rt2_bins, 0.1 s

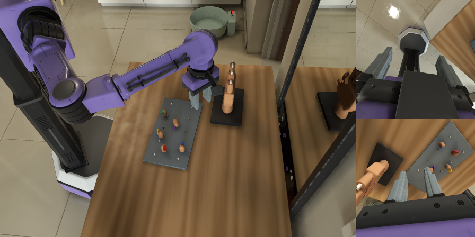R 435 -554 1023, 1 0 -100, -98 -21 -1, 36. L 423 27 1209, 0 0 -100, 0 -100 0, 94. Base. Camera 179 -1066 1716, 19 56 -81, 91 -40 -6

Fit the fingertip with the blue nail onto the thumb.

0 116 123 116 128 129 147 158 128 128 128 128 128 128 0 128 128 128
